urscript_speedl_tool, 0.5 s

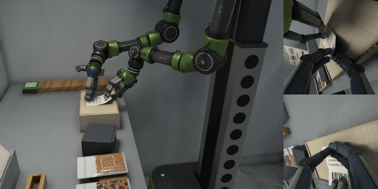R -222 557 1085, -16 87 -47, 4 48 87, 0, tips 0 -4 145, 12 4 146, -12 4 146. L -132 555 1100, -71 50 -49, 41 87 28, 0, tips 0 8 145, 12 -4 146, -12 -7 146. Base. Camera 1463, 1 45 89, 100 -3 0

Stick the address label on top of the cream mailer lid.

speedl(in_tool([-0.047, 0.030, 0.024, 0.00, 0.00, 0.00]), a=5) # right
rq_move(254) # right
set_thumb([0.000, 0.000, 0.000]) # right
set_index([0.000, 0.000, 0.000]) # right
set_middle([0.000, 0.000, 0.000]) # right
speedl(in_tool([0.002, -0.002, 0.008, 0.03, 0.00, -0.01]), a=5) # left
rq_move(255) # left
set_thumb([0.000, 0.000, 0.000]) # left
set_index([0.000, 0.000, 0.000]) # left
set_middle([0.000, 0.000, 0.000]) # left
set_base([0.000, 0.000, 0.000])
